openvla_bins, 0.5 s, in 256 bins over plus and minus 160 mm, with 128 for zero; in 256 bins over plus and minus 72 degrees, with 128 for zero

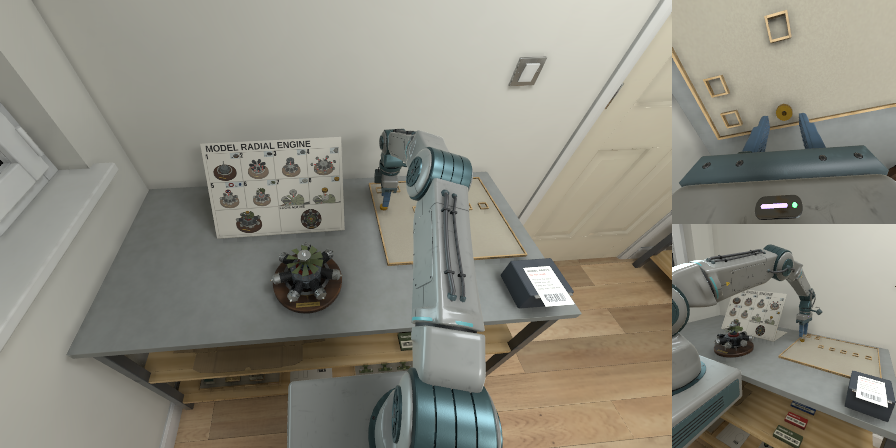R 170 -89 1036, 1 67 74, -5 74 -67, 42. Base. Head -5 48. Camera 767, 0 -67 -74

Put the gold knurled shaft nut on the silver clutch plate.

128 140 142 128 128 128 98 128 128 128 128 128
